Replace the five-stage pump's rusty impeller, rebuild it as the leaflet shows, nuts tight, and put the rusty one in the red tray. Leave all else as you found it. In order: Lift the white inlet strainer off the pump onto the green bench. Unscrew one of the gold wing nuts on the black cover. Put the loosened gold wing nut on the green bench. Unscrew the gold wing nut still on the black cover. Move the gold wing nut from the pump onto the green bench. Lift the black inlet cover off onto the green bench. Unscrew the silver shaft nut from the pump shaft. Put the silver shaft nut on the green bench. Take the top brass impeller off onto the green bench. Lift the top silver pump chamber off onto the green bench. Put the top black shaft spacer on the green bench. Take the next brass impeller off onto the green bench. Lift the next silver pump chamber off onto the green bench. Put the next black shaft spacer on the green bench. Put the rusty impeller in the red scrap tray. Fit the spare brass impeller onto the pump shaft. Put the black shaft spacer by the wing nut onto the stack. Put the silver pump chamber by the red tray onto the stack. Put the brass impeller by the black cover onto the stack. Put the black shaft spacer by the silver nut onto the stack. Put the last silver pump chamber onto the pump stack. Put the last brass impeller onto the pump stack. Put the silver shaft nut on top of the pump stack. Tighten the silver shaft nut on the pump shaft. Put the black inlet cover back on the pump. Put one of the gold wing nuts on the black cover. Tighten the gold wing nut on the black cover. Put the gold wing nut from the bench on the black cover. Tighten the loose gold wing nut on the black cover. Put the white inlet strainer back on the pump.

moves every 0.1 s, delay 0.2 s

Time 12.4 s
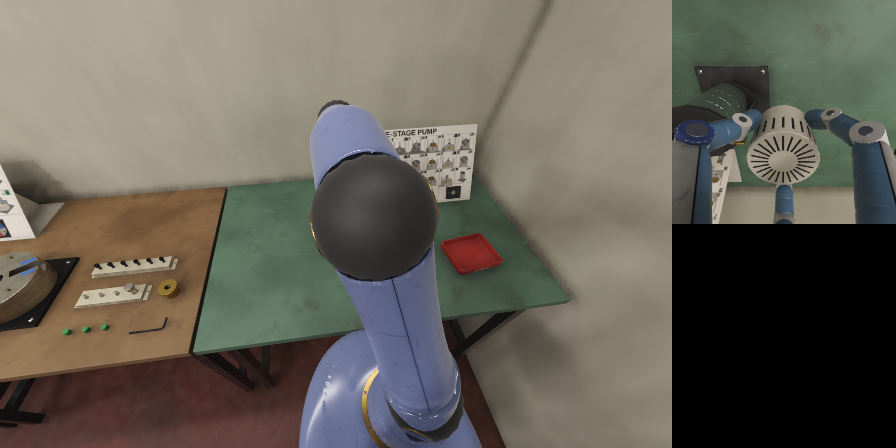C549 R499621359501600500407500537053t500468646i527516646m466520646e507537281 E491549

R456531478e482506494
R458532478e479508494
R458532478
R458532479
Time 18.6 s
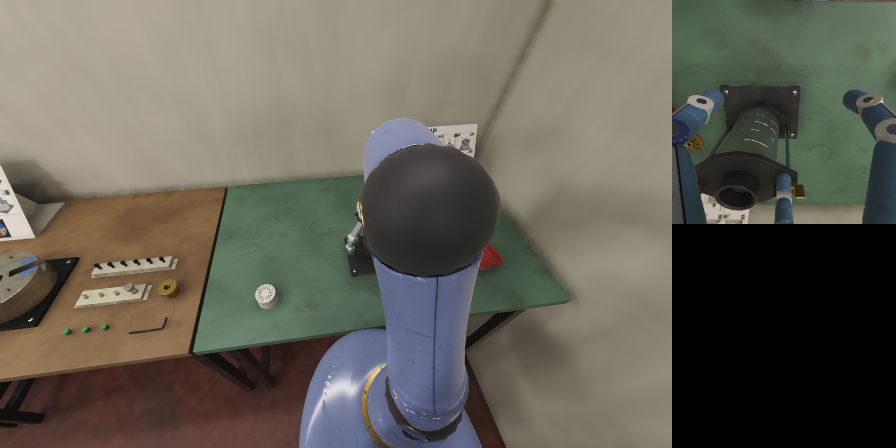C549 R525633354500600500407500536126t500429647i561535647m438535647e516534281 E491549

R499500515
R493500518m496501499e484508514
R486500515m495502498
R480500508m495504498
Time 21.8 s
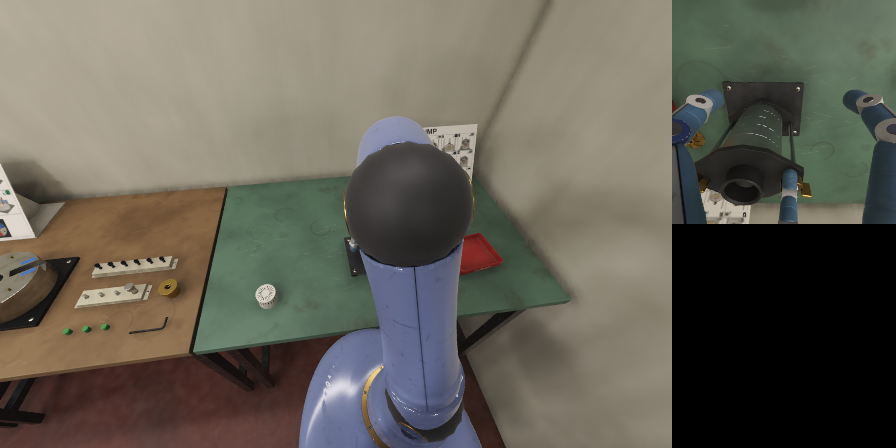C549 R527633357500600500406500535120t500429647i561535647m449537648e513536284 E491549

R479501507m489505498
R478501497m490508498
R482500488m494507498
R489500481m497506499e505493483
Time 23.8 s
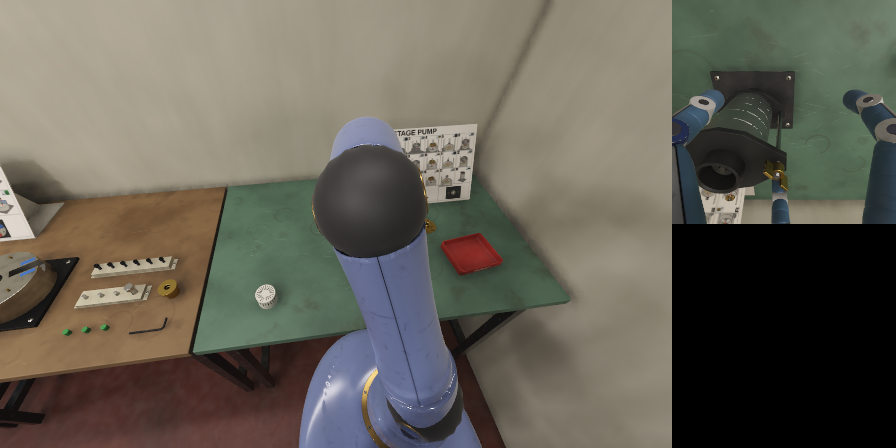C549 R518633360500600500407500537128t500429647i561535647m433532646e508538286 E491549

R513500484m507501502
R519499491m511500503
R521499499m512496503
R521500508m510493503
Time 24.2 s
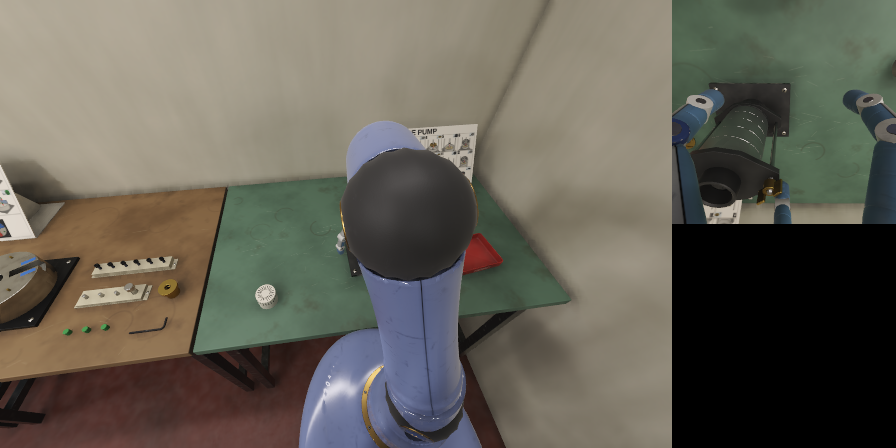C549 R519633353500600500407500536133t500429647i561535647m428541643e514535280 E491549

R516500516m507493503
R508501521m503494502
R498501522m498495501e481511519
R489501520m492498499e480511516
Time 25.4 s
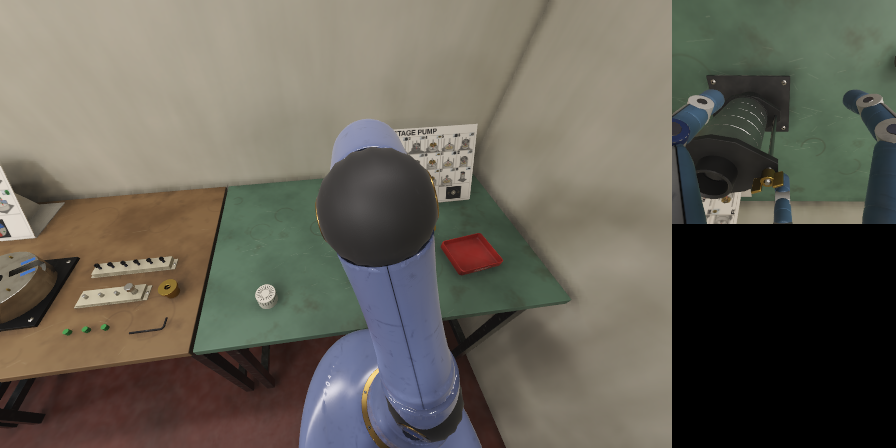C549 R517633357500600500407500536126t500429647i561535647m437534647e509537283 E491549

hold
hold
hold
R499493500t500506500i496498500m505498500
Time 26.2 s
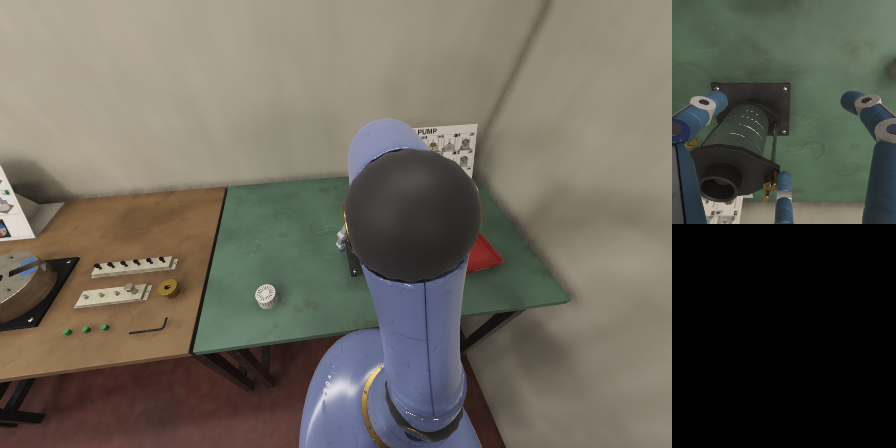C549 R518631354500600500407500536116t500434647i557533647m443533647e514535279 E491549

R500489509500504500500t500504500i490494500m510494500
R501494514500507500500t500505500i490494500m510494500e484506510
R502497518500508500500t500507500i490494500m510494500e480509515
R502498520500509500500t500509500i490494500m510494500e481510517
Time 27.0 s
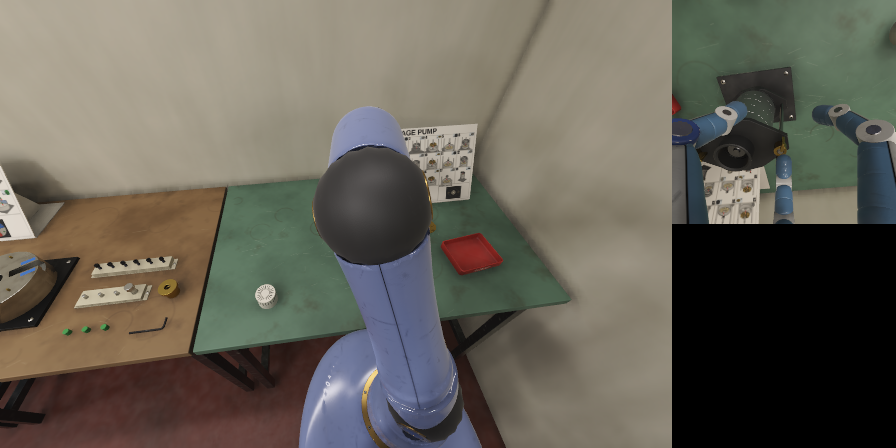C549 R518624363500600499413500550066t500453647i533519647m467519647e507538286 E491549

R501498519501508500500t500512500i497498500m504498500
R501499518500508500500t500505499i492495498m508496498
R501499516500507500500t500518493i475486487m525486487
R501499509t500503500i501500500m499500500
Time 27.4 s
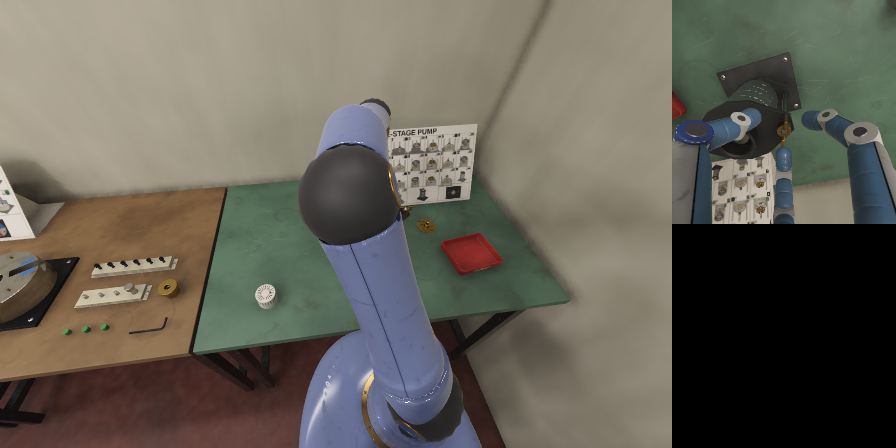C549 R519623371500600500420500561043t500468647i524514647m476514647e503542293 E491549

R501499503501501500500
Ri513508506
hold
R500501500500501500500
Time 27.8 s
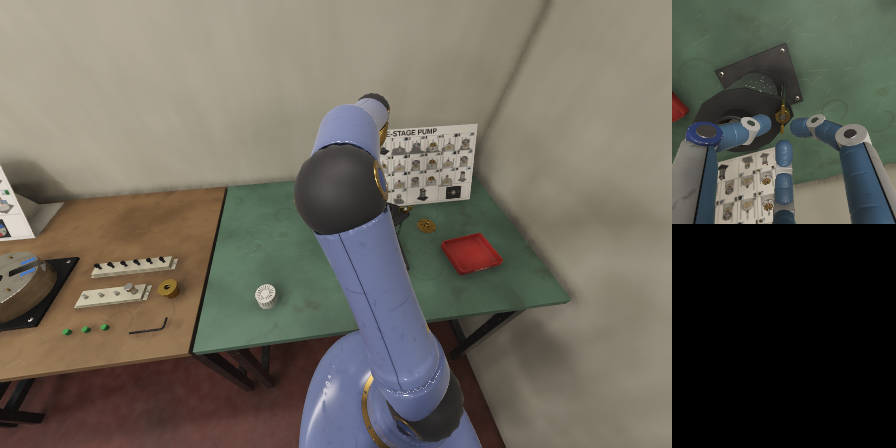C549 R519623375500600500424500566031t500474646i520511646m480511646e502545297 E491549

R500502500500505500500
R500502500500510500500
R500503500500514501500e493504501
R500505500500516501500
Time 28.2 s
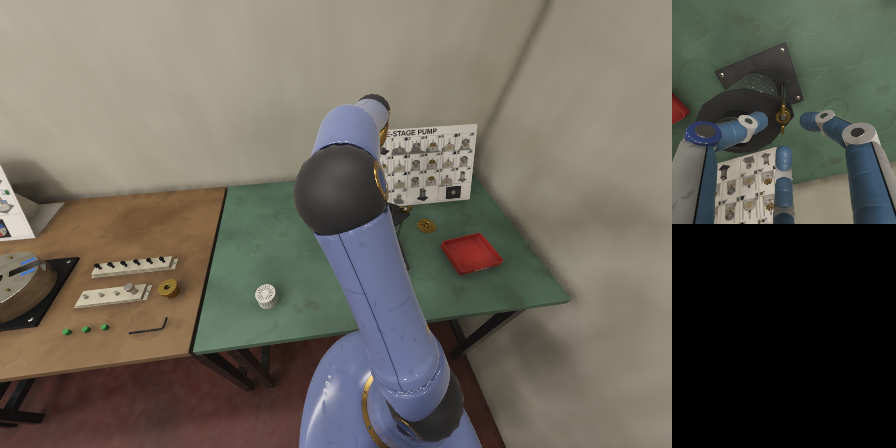C549 R519623375500600500426500568037t500473646i523513647m477513646e501545297 E491549

R500505500500517500500
R500505500500518500500
R500505500500518500500
R500505500500517500500
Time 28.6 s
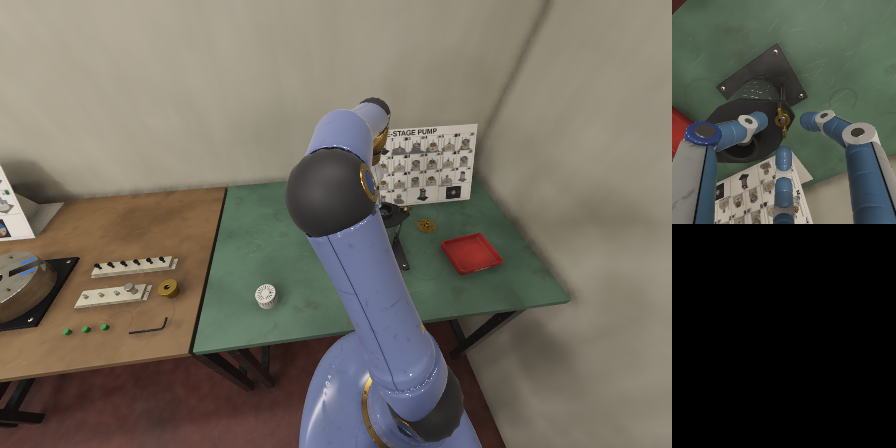C549 R519625375500600500446500584037t500473646i523514647m477513646e498547298 E491549

R500505500500514500500
R501506499500510500500
R500509500500506500500
R500512500e494505503
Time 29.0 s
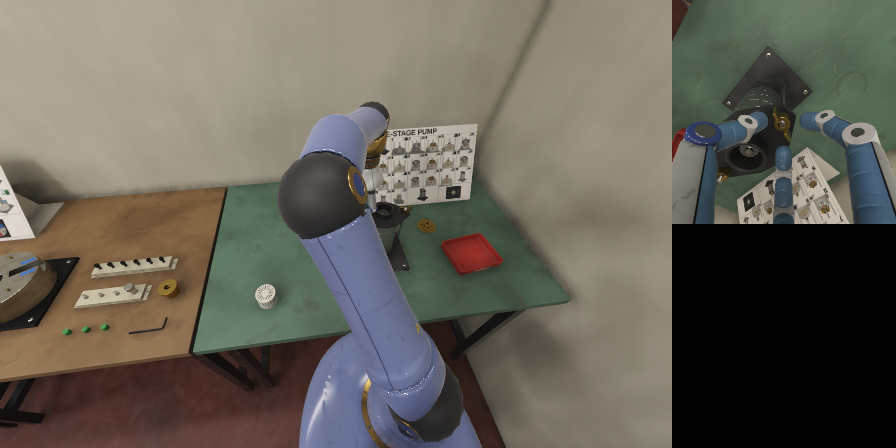C549 R519627375500600500464500593037t500473646i523514647m477513646e496548298 E491549

R500509500
hold
hold
R500500500
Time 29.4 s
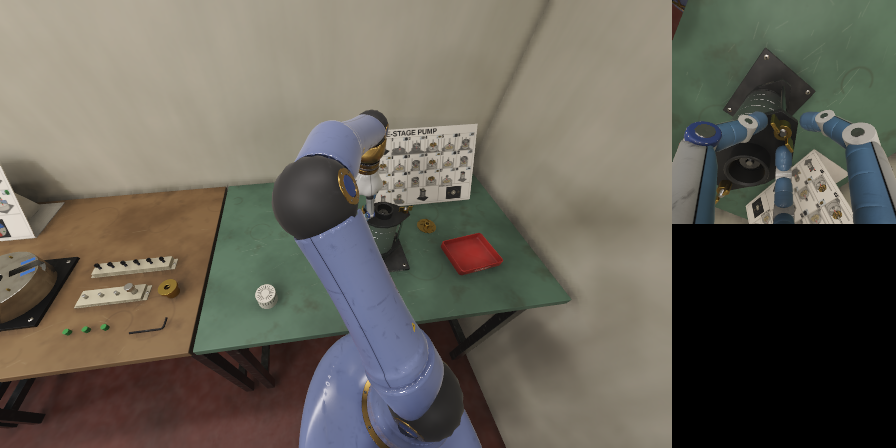C549 R519631375500600500469500595037t500473646i523514647m477513646e495550299 E491549

Rt500503500i497498500m502499500
Rt500508500i492495500m507496500
Rt500512500i489493500m510494500
Rt500509500i496497499m508496500
Rt500504498i494496497m506497497
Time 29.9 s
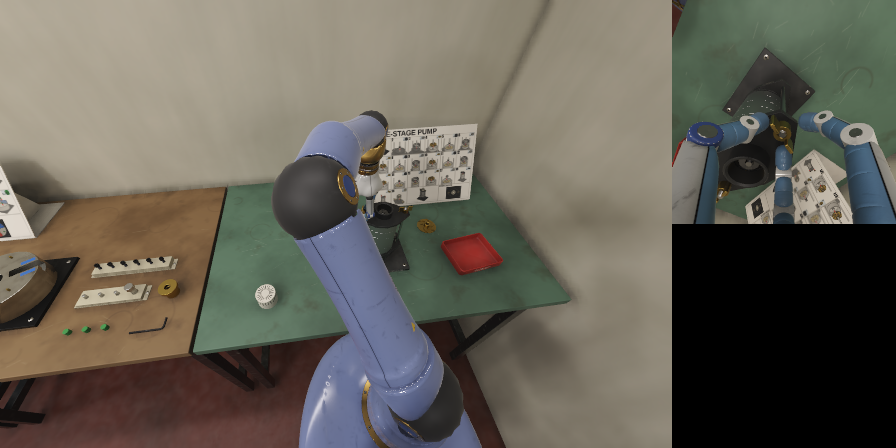C549 R519632375500600500469500595028t500478647i518511647m480511647e495550300 E491549

R500500500t500505497i492495495m508496495
Rt500502498i495497497m504498497
Rt500503498i495497497
Rt500504498i493496497m505499499
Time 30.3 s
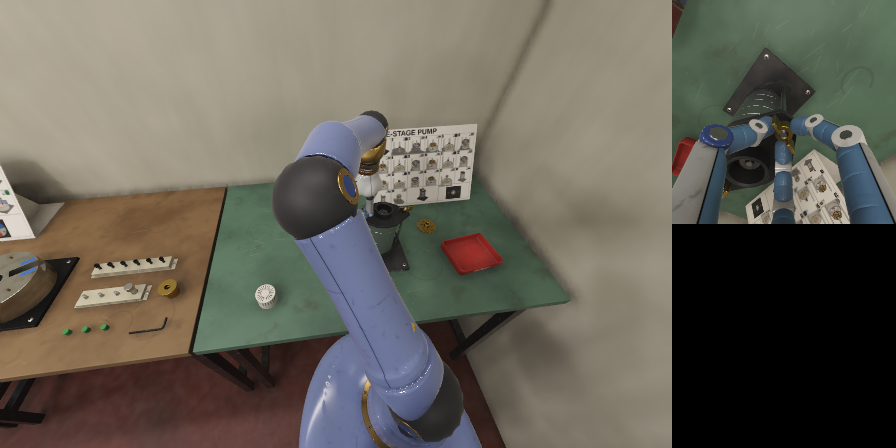C549 R519632375500600500469500595015t500484646i513508646m486507645e495550300 E491549

Rt500505498m506499498
Rt500505498
Ri493495496
Rt500505498i492495496
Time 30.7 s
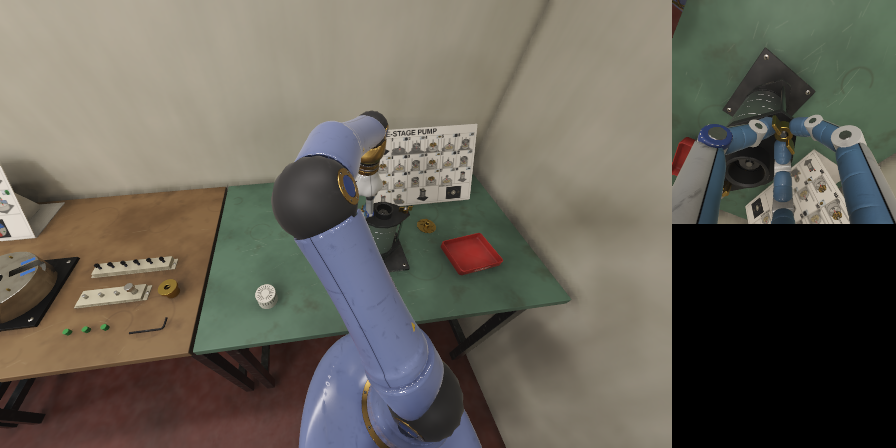C549 R519632375500600500469500595014t500484645i513507646m486506645e495550300 E491549

hold
hold
R500490500
R499479500
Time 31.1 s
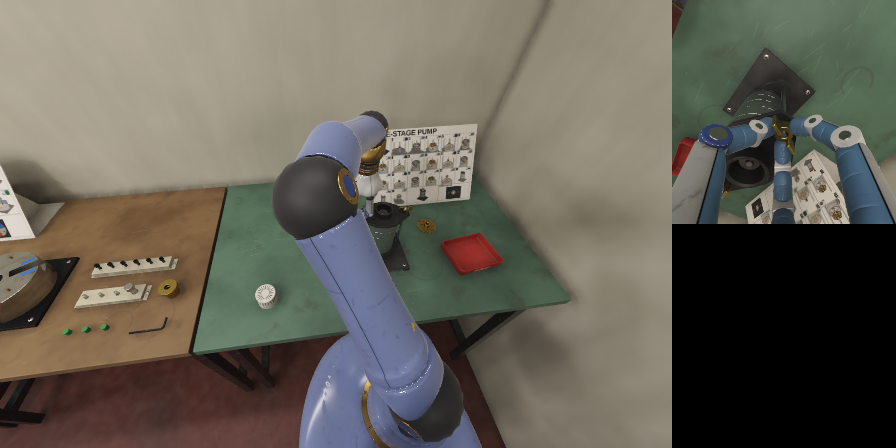C549 R519632375500600500469500595014t500484645i513507645m486506645e495550300 E491549

R495472499500499500500
R489472498500496500500
R477480494500490500500t500505498i492493495m507499497
R466491491500486500500m506499498e494496485
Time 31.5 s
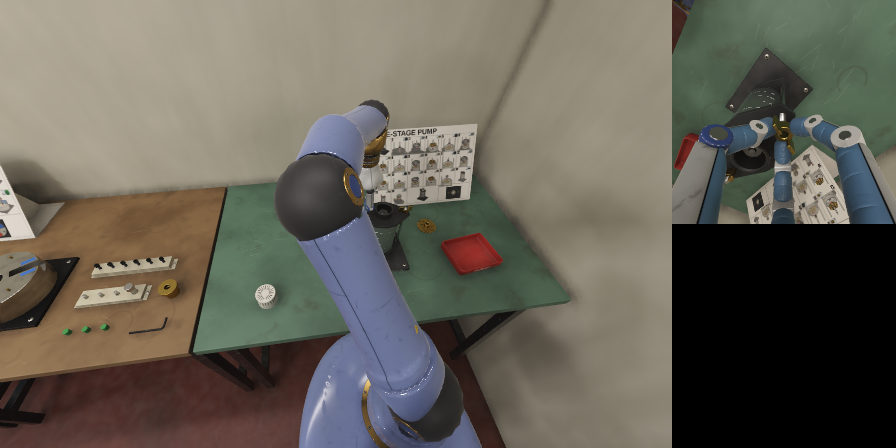C549 R518624375500600500469500595014t500485645i513508646m486506645e496548298 E491549

R463503491500483500500e491499488
R466514493500481500500e492501492
R474524494500480500500e494502496
R480532495500480500500e494504500
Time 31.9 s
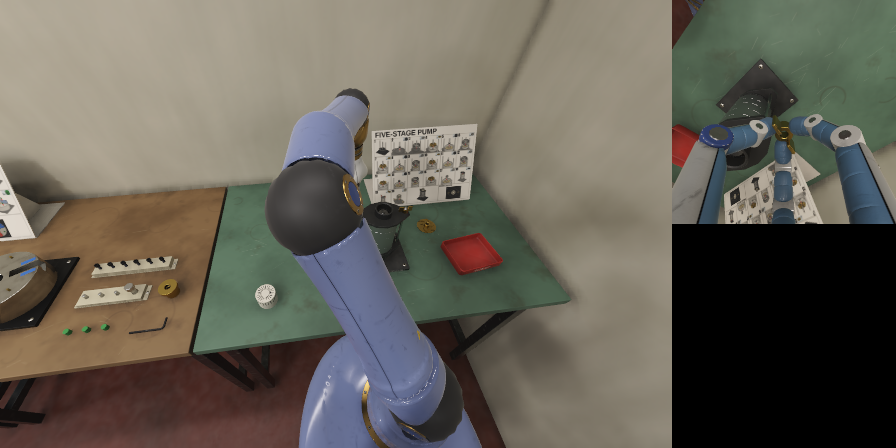C549 R505621372500600500449500586014t500485645i513507646m487506645e494546291 E491549

R486538497500481500500t500506497i490493494m507498496e493506505
R490542498500481500500t500507497i488492493m509497496e493508508
R492545498500481500500t500508497e493509511
R493547498500481500500e493511513
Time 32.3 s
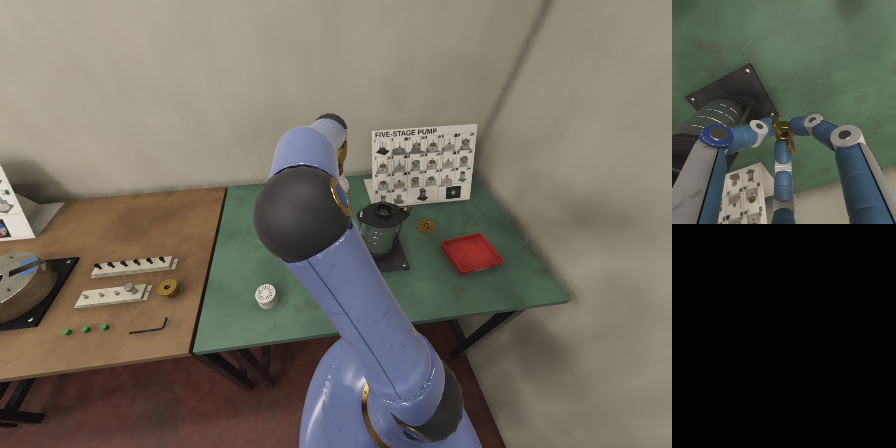C549 R497633370500600500429500571014t500485645i513507645m487506645e492548292 E491549

R494549498500482500500i487492493e492513515
R495551499501483500500e491516517
R496554499501487501500e491519519
R498554499501492501500e491522521
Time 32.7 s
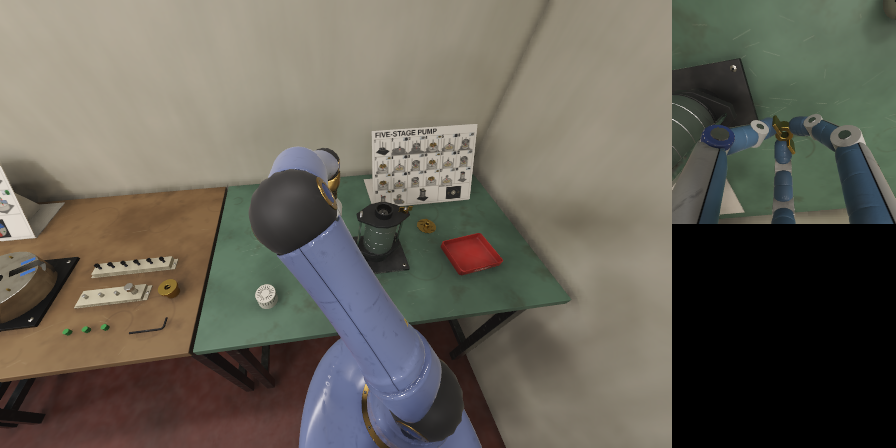C549 R494656369500600499411501546013t500485646i513507645m487506645e487555299 E491549

R500549499500497500500
R500541500
R500531500
R500522500
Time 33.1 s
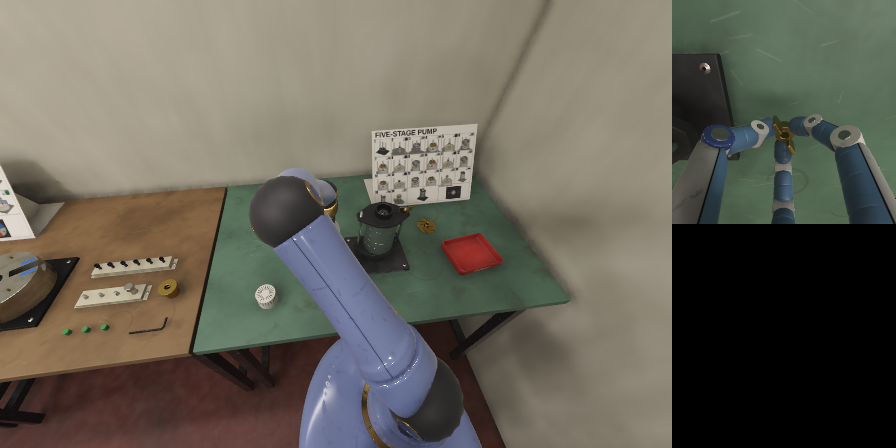C549 R493677369500600499407501536013t500485645i513507646m487506645e483564308 E491549

R501511500
Rt500505497i489493493m507498497
Rt500504498i490494495m506499498
R500500500i491494495m505500498
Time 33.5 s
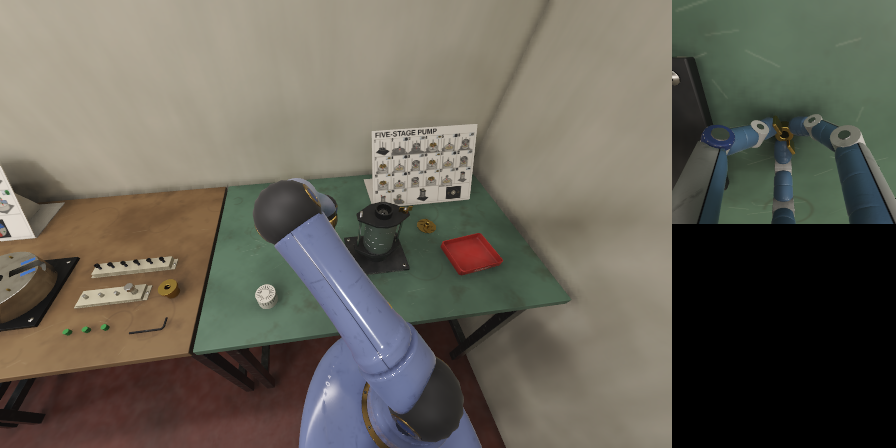C549 R493685369500600499407500536013t500485645i513507646m487506645e483567311 E491549

Rt500503499i493496497m504500499
Rt500501500i498498499m501500500
R500501500t500499500i501500500m499500500
Ri501501500m499501500
Rt500498500i502501500m499501500
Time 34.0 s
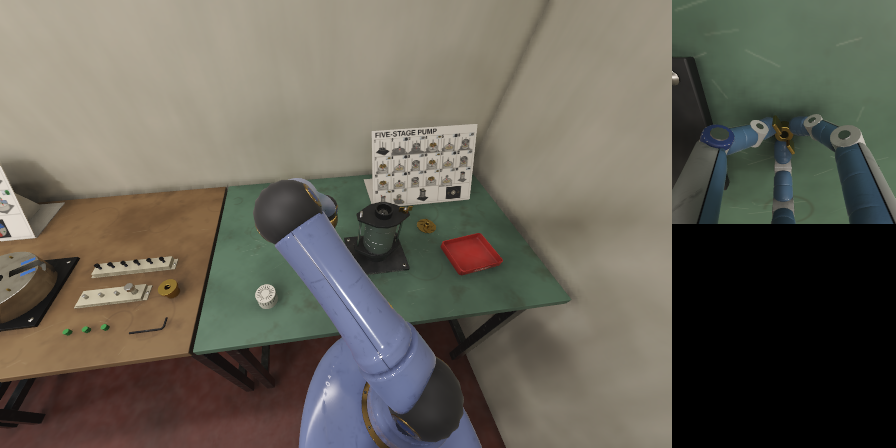C549 R493685369500600500407500537014t500485646i513507646m486506646e483567311 E491549

Rt500497500i502501500m498502500
R500499500t500493500i506504500m495504500
R500488500t500485501i513508501m488509501
R500473500t500481501i516510501m484511501
R502459499t500482501i516510501m483511501e505479481
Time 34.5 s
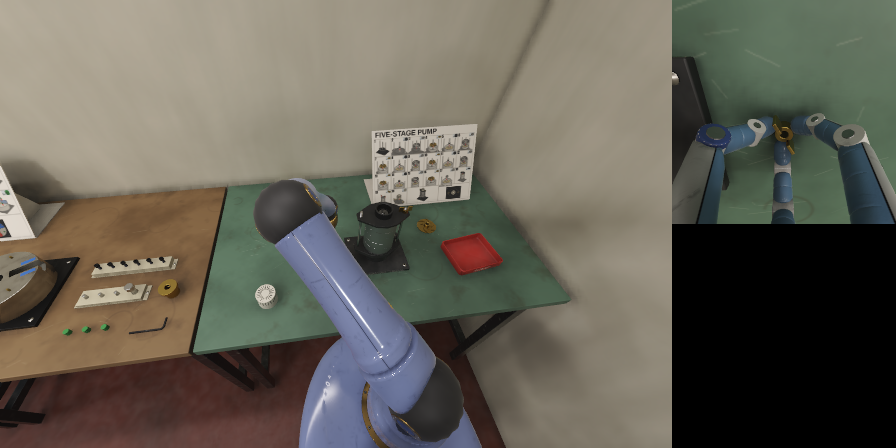C549 R493685369500600500407500537024t500479646i518509645m483509645e484566310 E491549

R504451498t500483500i516509500m484510500e508476478
R507447498t500484500i516509500m484509500e512475478
R511446498t500483500i516509500m484509500e515475479
R513447498t500482500i516510500m484509500e517477480
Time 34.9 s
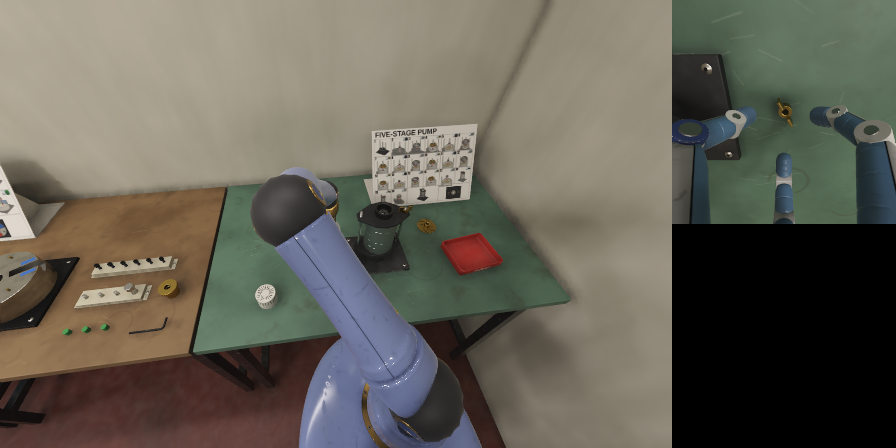C549 R493670369500600500407500537065t500459647i534520647m465520647e486558304 E491549

R514447498t500482500i516510500m484509500e518478481
R515447497499499500500t500487500i512507500m488507500e519480482
R517448497e520481483
R523451495e522483484
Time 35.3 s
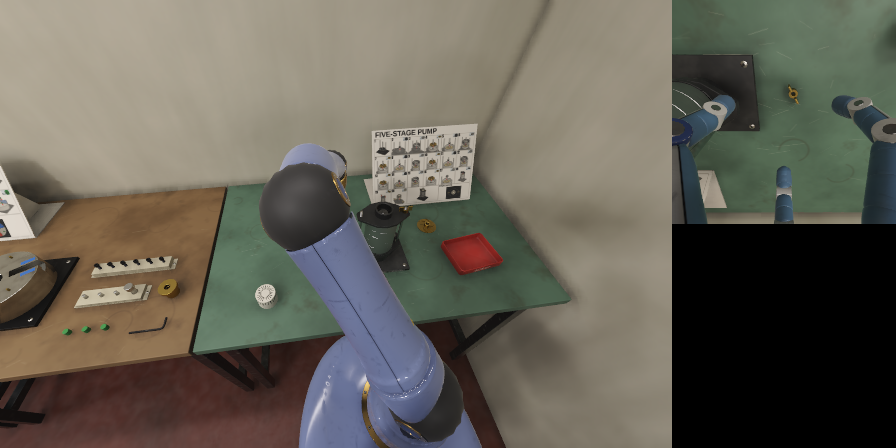C549 R498647368500600500407500537110t500436647i554531647m446531647e493548295 E491549

R529456495e523484486
R538468493e523487489
R545482491e523489492
R551492490e523491494
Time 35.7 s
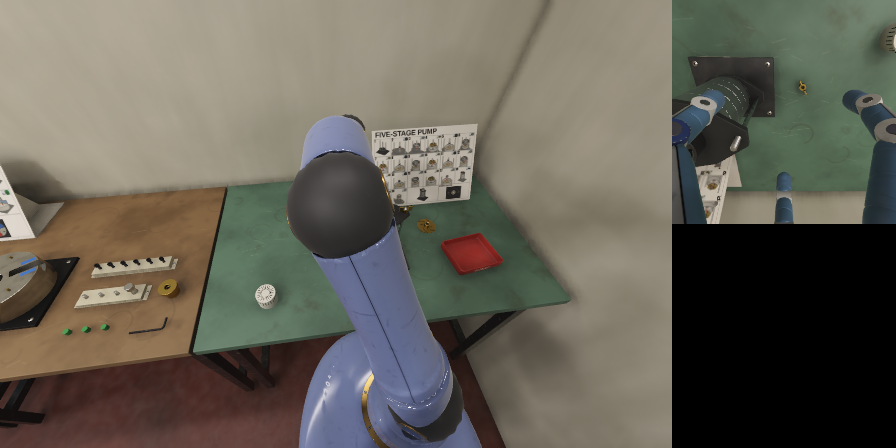C549 R510625366499600501407499536124t500429647i561535647m439535647e505539287 E491549

R554497490e521493497
R554499489e519495498
R554500489e517496500
R552501490e514497502
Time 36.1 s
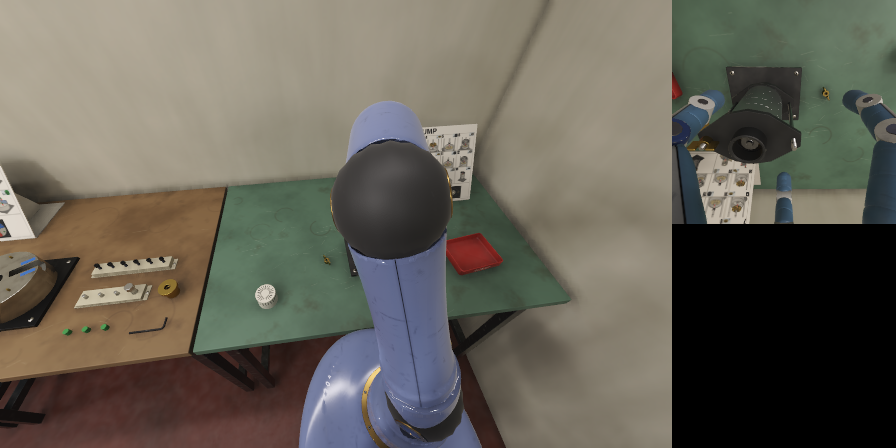C549 R528622362499600500407499536125t500429647i561535647m439535647e512536285 E491549

R548503491e511499505
R534510493e505501508
R520518496e499503510
R509523498e496505511
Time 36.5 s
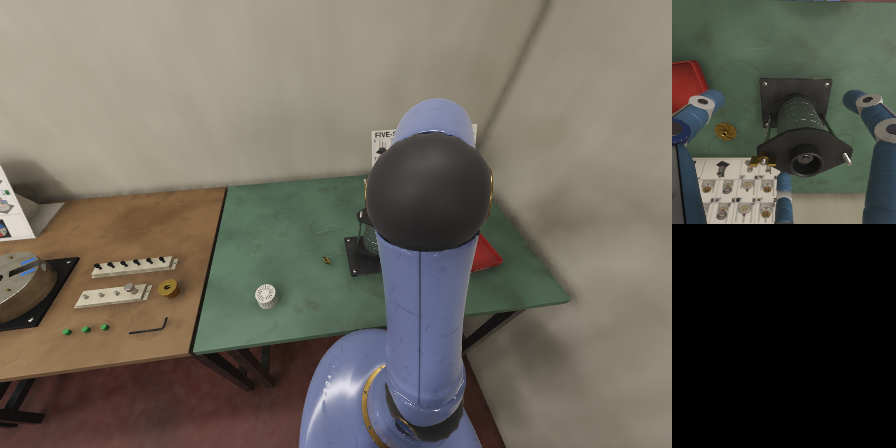C549 R549623358499600500407499536125t500429647i561535647m439535647e519535286 E491549

R503523499e495505511
R501515500
hold
R500500500
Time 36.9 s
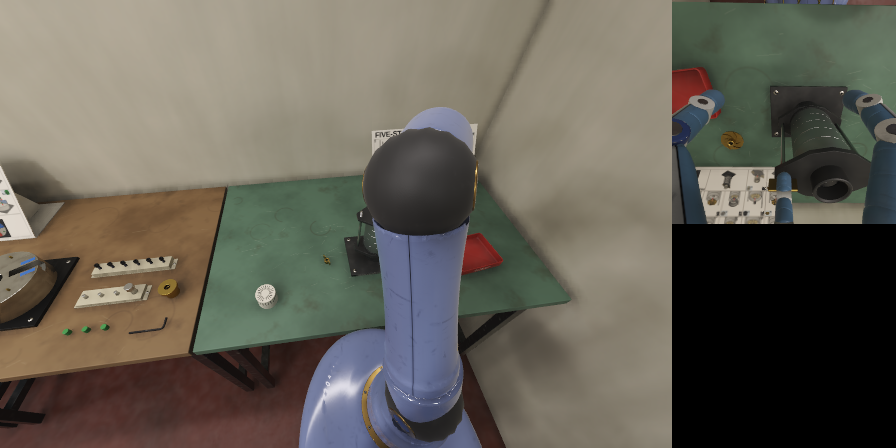C549 R555631356499600499407500536125t500429647i561535647m439535647e518537291 E491549

hold
hold
hold
R504500502
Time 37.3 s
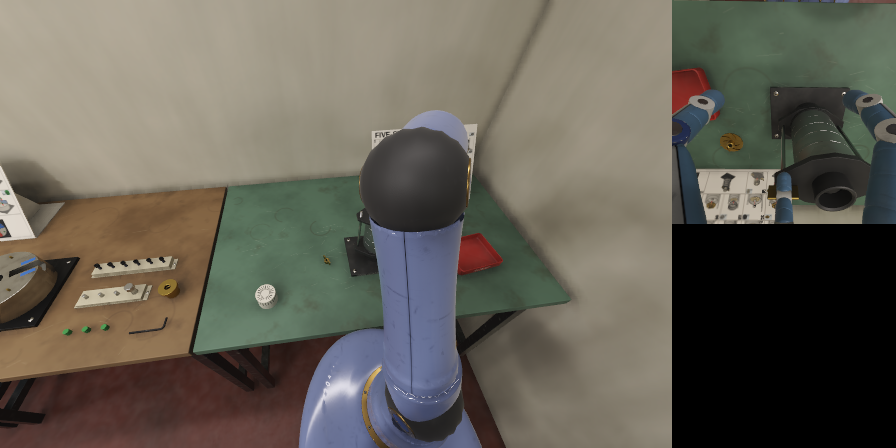C549 R555633356500600500407500536125t500429647i561535647m439535647e518537292 E491549

R508500505
R510500508
R508500509
R505500511
R502499513
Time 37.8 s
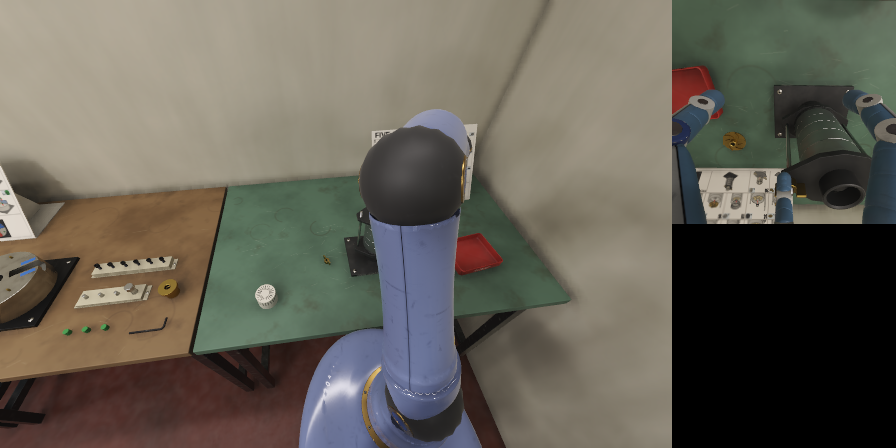C549 R558633358500600500407500536125t500429647i561535647m439535647e518538295 E491549

R497500517m497501499
R491501518m495502499
R483500512m494503498
R479500504501500500500m494505498e490500495
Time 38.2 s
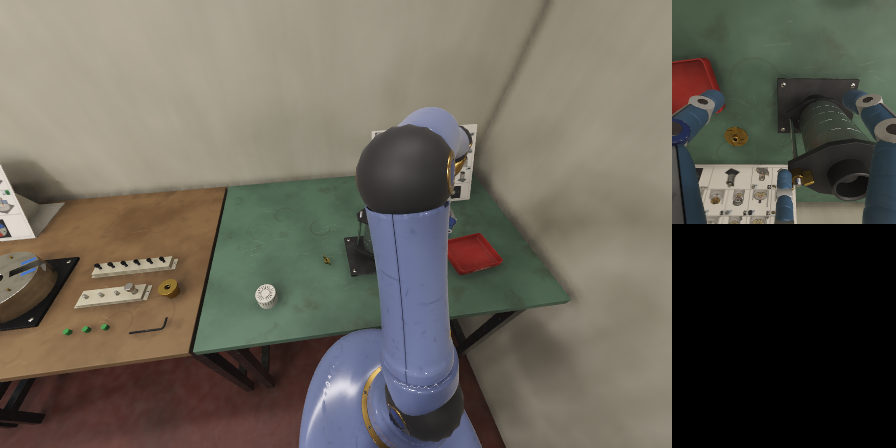C549 R558633364500600500407500536122t500429647i561535647m443532648e517542301 E491549

R480500494
R483500487m498506499
R491500481
R500500478m503504501
